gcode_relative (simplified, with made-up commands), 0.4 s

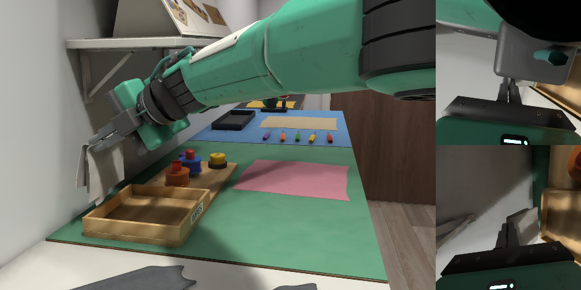R 849 86 160, 86 10 -50, -50 1 -87, 3. L 844 174 160, 86 -11 -49, -50 1 -87, 3. Base. Camera 490 747 313, 24 -94 -24, -97 -24 -2

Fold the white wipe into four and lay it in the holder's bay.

T1 G91 G1 X-6.7 Y-0.3 Z-41.8 A0.0 B1.9 C0.1 S0.5
T2 G91 G1 X-6.1 Y0.0 Z-41.4 A-0.1 B1.8 C0.3 S4.6
